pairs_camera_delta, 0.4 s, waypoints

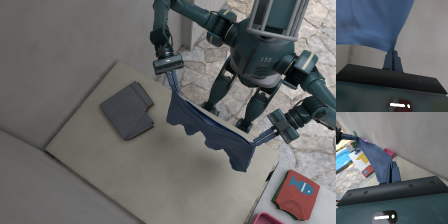R 28 -86 1008, 29 96 -3, -96 28 -8, 3. L 310 102 921, -77 56 29, 45 81 -36, 3. Base. Camera 1498, -4 -38 -92

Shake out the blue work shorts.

R: position x=+1 y=-2 z=+0 rotation rx=+0.2 ry=+0.2 rz=-0.3 grip=-3 | L: position x=+2 y=-1 z=+0 rotation rx=-0.1 ry=-0.1 rz=+0.0 grip=-1 | base forward=+72 left=-6 turn_left=+1.9
